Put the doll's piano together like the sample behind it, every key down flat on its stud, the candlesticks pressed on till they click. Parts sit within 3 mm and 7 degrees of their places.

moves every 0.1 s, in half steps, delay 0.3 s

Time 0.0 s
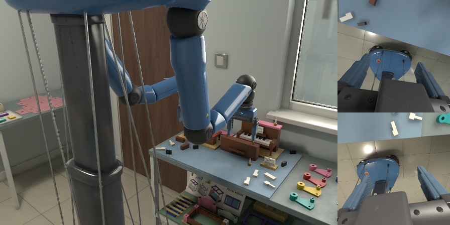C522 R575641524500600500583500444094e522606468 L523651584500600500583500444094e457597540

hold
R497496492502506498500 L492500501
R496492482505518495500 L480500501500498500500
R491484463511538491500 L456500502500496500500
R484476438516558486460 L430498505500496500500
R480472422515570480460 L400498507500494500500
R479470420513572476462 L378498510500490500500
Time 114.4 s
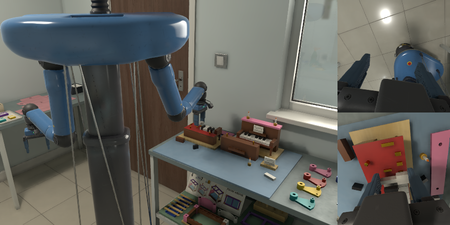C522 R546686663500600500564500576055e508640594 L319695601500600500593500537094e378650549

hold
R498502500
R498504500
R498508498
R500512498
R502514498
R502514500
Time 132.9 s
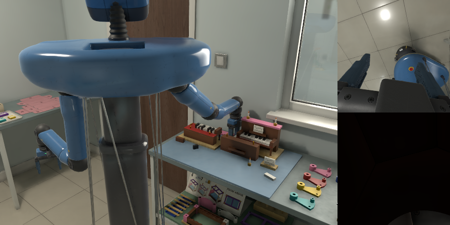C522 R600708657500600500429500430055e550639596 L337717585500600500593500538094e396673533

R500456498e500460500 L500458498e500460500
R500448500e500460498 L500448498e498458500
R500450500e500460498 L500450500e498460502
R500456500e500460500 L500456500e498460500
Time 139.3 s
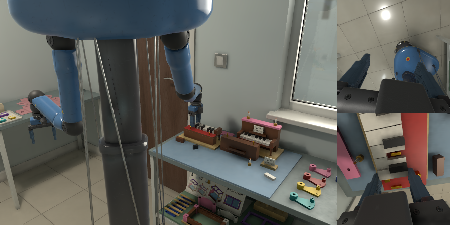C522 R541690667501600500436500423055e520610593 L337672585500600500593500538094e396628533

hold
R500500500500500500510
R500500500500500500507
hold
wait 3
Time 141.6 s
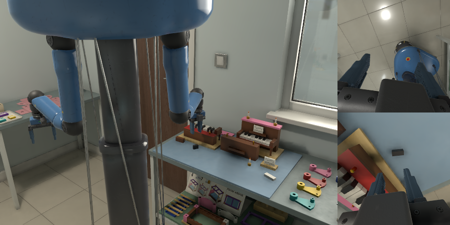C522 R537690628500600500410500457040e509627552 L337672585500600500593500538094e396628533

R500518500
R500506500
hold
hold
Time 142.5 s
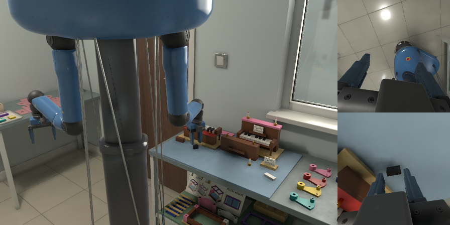C522 R537701624500600500408500461040e509627552 L337672585500600500593500538094e396628533

R500512500
R500506500
hold
hold
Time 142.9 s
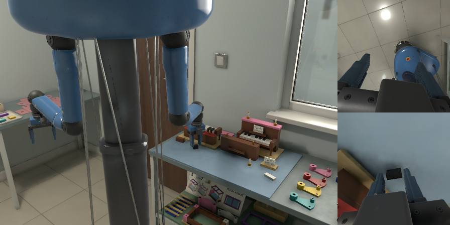C522 R537705625500600500408500461040e509627552 L337672585500600500593500538094e396628533

R500500500500500500484
hold
hold
hold
hold
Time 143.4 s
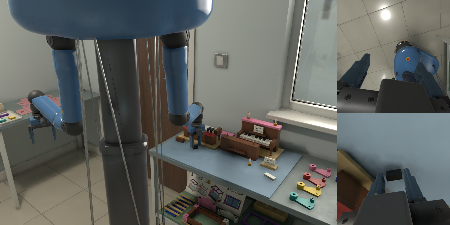C522 R537705625500600500408500461034e509627553 L337672585500600500593500538094e396628533

hold
R500500498502500500493
hold
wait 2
R500484502
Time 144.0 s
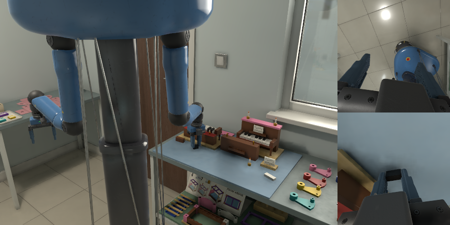C522 R537705625500600501408500461031e509627552 L337672585500600500593500538094e396628533

R503462506498498500500
R507436519498492500500
R511414537500486500500
R516406556500478500500
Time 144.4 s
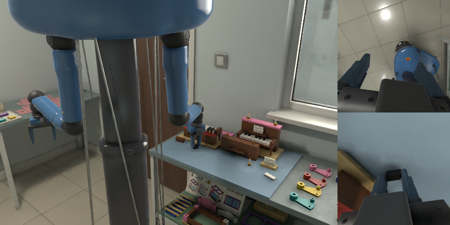C522 R537703625500600500408500461031e509627552 L337672585500600500593500538094e396628533

R522412576500470500500
R526436591500464500500
R529464597500462500500
R525486583500466500500
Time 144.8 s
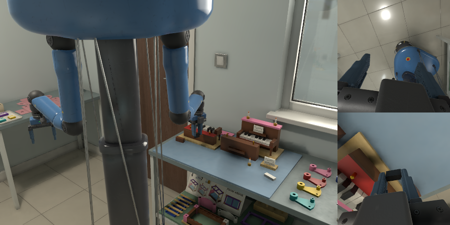C522 R541682637500600500416500446031e513625562 L337672584500600500593500538094e396628533

R519500564500472500500
R511516541502482500500
R507524523502490500500
R503524510
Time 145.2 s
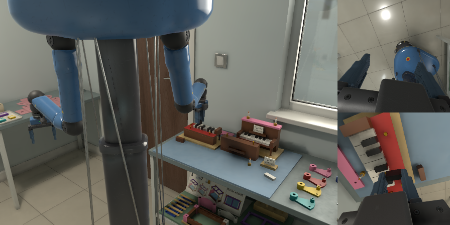C522 R546678653500600500431500428031e519618580 L337672585500600500593500538094e396628533

R500516502
R500510498
R500506498
hold
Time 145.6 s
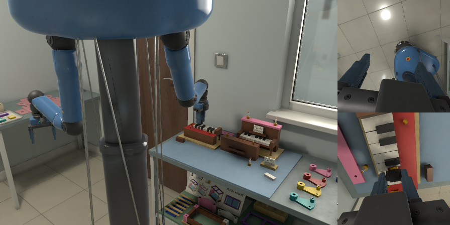C522 R547682658500600500436500423031e520616583 L337672585500600500593500538094e396628533

hold
hold
R500500500
R500502500
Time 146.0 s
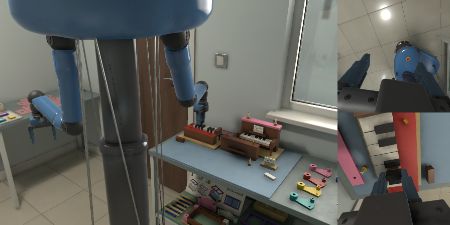C522 R547684658500600500436500423031e520616583 L337672585500600500593500538094e396628533

R500506500
R500506500
R500504500
hold
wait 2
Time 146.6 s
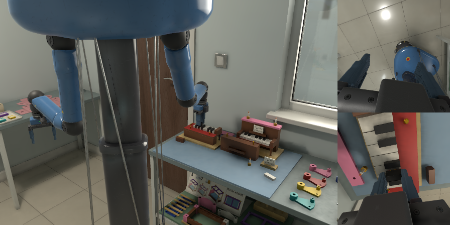C522 R547685658500600500436500423031e520616583 L337672585500600500593500538094e396628533

R500504500
R500508500
R500508500
R500508500
R500508500
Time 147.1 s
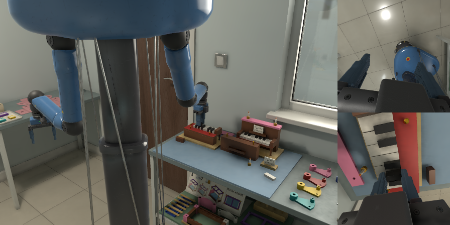C522 R547686658500600500436500423031e520616583 L337672585500600500593500538094e396628533

R500508500
hold
hold
hold
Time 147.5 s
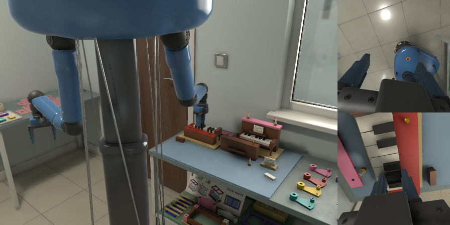C522 R547687658500600500436500423031e520616584 L337672584500600500593500538094e396628533

hold
R500500500500500500510
R500500500500500500507
hold
hold
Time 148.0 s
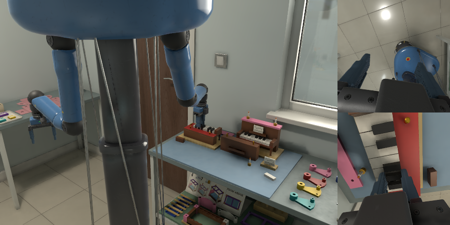C522 R547688658500600500436500423031e520616584 L337672585500600500593500538094e396628533

hold
hold
R500496500
R502482498
R503470492500498500500
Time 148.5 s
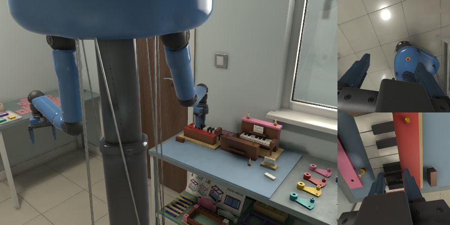C522 R547688658500600500436500423038e520616584 L337672585500600500593500538094e396628533

R507470475500494500500
R512480456500488500500
R523490430500480500500
R534496407500474500526
